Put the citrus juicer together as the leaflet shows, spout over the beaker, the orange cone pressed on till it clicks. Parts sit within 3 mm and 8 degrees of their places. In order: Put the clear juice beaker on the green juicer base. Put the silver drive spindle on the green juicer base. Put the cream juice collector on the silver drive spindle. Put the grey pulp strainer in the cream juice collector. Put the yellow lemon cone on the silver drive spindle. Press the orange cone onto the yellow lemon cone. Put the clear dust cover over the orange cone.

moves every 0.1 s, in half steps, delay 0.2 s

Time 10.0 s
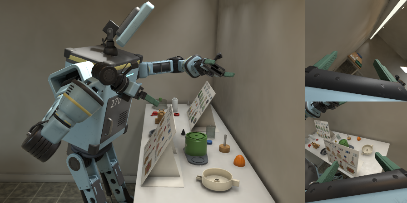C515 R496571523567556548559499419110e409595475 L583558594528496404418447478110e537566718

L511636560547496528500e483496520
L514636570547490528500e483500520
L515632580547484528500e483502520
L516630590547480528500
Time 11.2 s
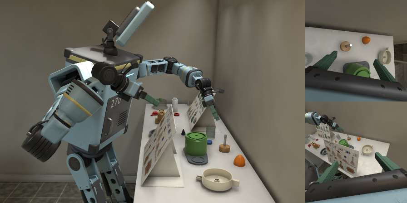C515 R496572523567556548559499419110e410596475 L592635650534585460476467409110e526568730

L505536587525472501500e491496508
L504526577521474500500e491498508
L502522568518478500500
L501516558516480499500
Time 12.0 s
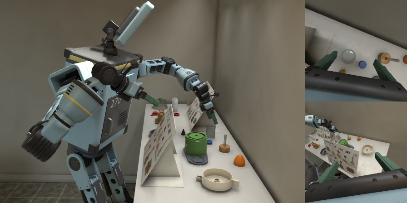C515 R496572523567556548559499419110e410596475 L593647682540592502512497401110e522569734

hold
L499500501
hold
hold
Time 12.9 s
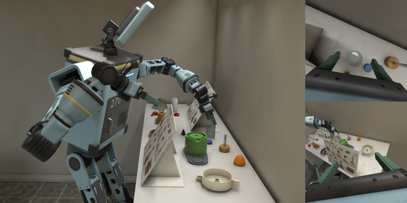C515 R496572523567556548559499419110e410595475 L593653686540591506515500401079e523571733

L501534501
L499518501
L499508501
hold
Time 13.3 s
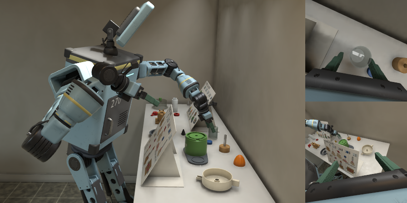C515 R496572523567556548559499419110e410595475 L593664686540591506515500401075e526573730

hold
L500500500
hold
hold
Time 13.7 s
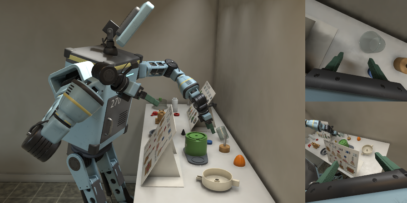C515 R496572523567556548559499419110e410595475 L592665686540591506515500401075e526573730

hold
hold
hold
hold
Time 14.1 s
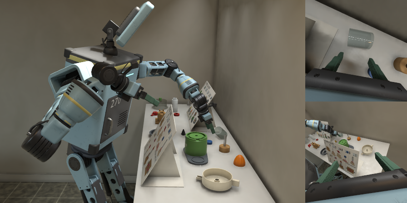C515 R496572523567556548559499419110e410596475 L592665686540591506515500401075e526573730

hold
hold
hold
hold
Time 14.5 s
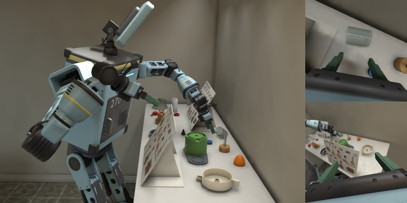C515 R496572523567556548559499419110e410596475 L592665686540591506515500401075e526573730

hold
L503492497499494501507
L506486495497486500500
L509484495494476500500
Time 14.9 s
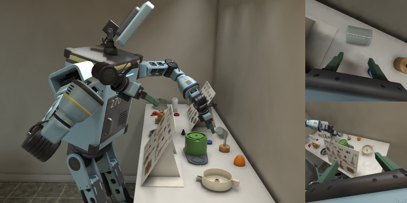C515 R496572523567556548559499419110e410596475 L592665686540591506516500401075e526573730

L507486496494466500500
L507484496494462500500
L507486496493464501500
L510486496493464501500
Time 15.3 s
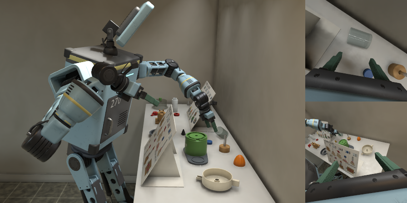C515 R496572523567556548559499419110e410596475 L594661685539592511536496407082e528572728

L511488498493464501500e515494484
L513490496493464501500e517492483
L514490498493462501500
L513492499493464501500
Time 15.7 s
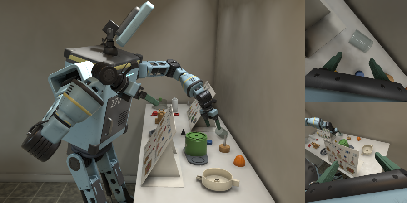C515 R496571523567556548559499419110e409595475 L597658684534593516560491421082e531571725

L514490498493464498500
L514494498494464500500
L517496498493464501500
L517498498493462501500
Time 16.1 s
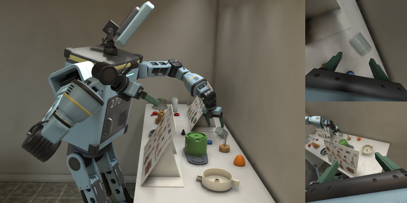C515 R496571523567556548559499419110e410595475 L600656684530593520580487441082e534572721

L516498499493464501500
L517500501492464500500
L517500501492464500500
L515504502494464500500
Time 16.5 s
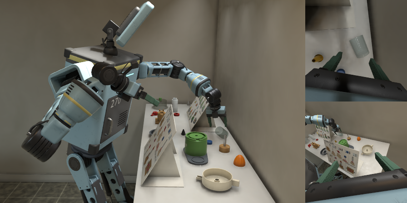C515 R496572523567556548559499419110e410595475 L603656684523595522593485467082e537573717

L516504499494464500500
L514506501493464501500e513502478
L514510504492464500500e512502481
L511514506492462500500
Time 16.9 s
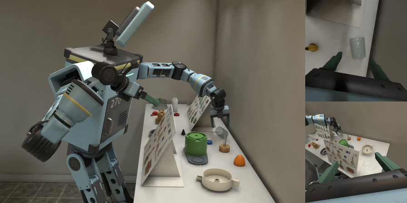C515 R496572523567556548559499419110e410595475 L607657684517596522599484495082e540574712

L508522509493466501500
L509536516497478500500
L507552523
L505548520
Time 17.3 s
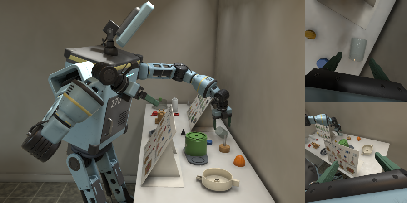C515 R496571523567556548559499419110e410595475 L609661686511597521596484522082e542577709

L503534516499500499500
L502522509
L501514507
L501508504
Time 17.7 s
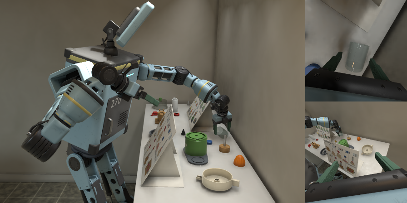C515 R496572523567556548559499419110e410595475 L610670690511597521596484524082e542581707

L500504503
L500502500
hold
hold
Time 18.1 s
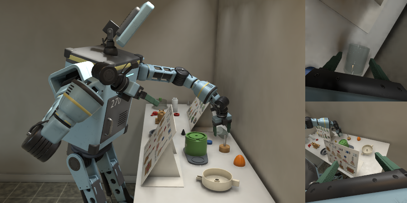C515 R496572523567556548559499419110e410596475 L610672691511597521596484523082e542582707

L500500500500500500460
L500500500500500500460
L500500500500500500460
L499500501500500500460
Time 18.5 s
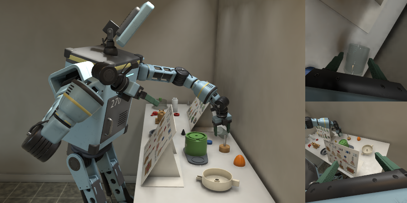C515 R496572523567556548559499419110e410596475 L610672691511597521596484523059e542582707

L500498500500500500490
L497490497500500500490
L492478488500502500490
L484458476500514503500
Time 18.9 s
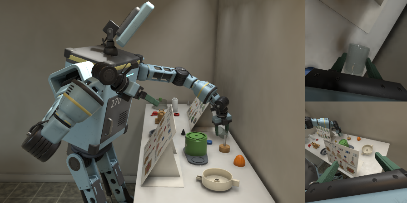C515 R496572523567556548559499419110e410596475 L610671690511597521596484523056e542581708

L476444467500528506500
L476450467495542507500
L480464472488550505500
L483472475481552503500
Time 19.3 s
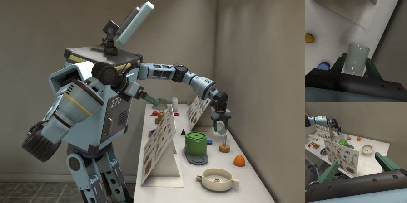C515 R496571523567556548559499419110e410596475 L606661684512598517599487504056e540576713

L483474475477552502500e475484535
L483474472476552497500
L483476472476550494500
L479480473476550492500
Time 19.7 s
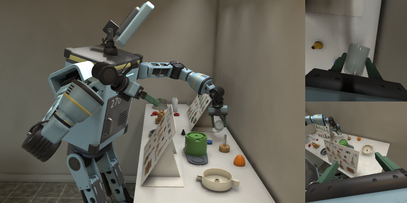C515 R496571523567556548559499419110e410595475 L602655678514599497593485467056e534573721

L479476473477550489500
L480476472478550487500
L479478470478548485500
L478480472477548480500
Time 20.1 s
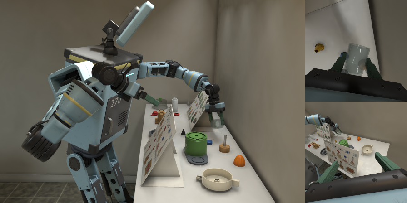C515 R496571523567556548559499419110e410596475 L598650672516595474573471438056e528573728

L478478472477548477500
L478480472479546476500
L476480470477544475500
L475480472478542472500
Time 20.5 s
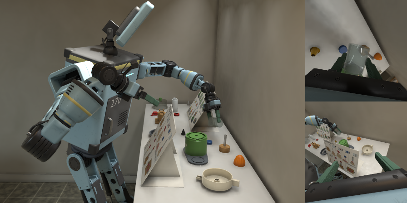C515 R496571523567556548559499419110e410596475 L592646666517586453541450424056e523573733

L475480472478542469500
L476480473478540466500
L476482473478538463500
L476482473478536463500
